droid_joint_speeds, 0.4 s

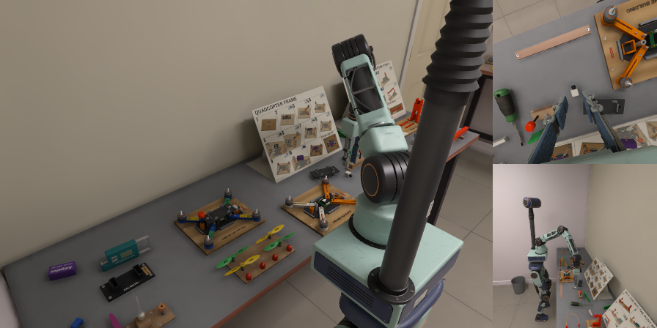R joints 30 56 -29 82 31 50 -65, 415 -434 80, 0 0 -100, 6 100 0, 35. Torso joints 429. Base. Camera -277 664 833, 66 -54 -53, -64 -77 -1

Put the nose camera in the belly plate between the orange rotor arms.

[0.04, 0.14, 0.07, -0.02, 0.04, -0.13, -0.02, 0.75, 0.000, 0.000, 0.000, 0.000]
